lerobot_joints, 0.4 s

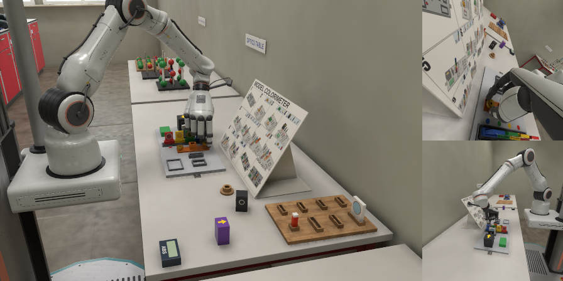R joints -37 36 94 -51 97 122, 508 213 43, -1 0 -100, -26 -96 0, 0, tips 7 52 176, 34 84 177, 9 63 98, -14 59 88, -31 58 79. Torso joints 471. Base. Camera 245 -1022 592, 21 89 -40, 97 -23 -1
{"j1.pos": -36.7, "j2.pos": 36.5, "j3.pos": 94.2, "j4.pos": -51.3, "j5.pos": 97.1, "j6.pos": 121.9, "grip.pos": 0, "thumb_x.pos": 7.1, "thumb_y.pos": 52.2, "thumb_z.pos": 175.8, "index_x.pos": 34.0, "index_y.pos": 84.4, "index_z.pos": 177.1, "middle_x.pos": 9.1, "middle_y.pos": 63.1, "middle_z.pos": 97.7, "ring_x.pos": -14.3, "ring_y.pos": 59.0, "ring_z.pos": 87.5, "little_x.pos": -31.0, "little_y.pos": 57.9, "little_z.pos": 79.5, "t1.pos": 470.9, "forward.pos": 0.0, "left.pos": 0.0, "turn_left.pos": 0.0}

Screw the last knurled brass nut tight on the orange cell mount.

{"j1.pos": -36.7, "j2.pos": 36.5, "j3.pos": 94.2, "j4.pos": -51.3, "j5.pos": 97.1, "j6.pos": 121.9, "grip.pos": 0, "thumb_x.pos": 23.3, "thumb_y.pos": 57.6, "thumb_z.pos": 173.9, "index_x.pos": 22.5, "index_y.pos": 81.1, "index_z.pos": 175.4, "middle_x.pos": 9.1, "middle_y.pos": 63.1, "middle_z.pos": 98.4, "ring_x.pos": -14.4, "ring_y.pos": 58.9, "ring_z.pos": 87.3, "little_x.pos": -30.6, "little_y.pos": 58.0, "little_z.pos": 79.8, "t1.pos": 470.8, "forward.pos": 0.0, "left.pos": -0.1, "turn_left.pos": 0.0}
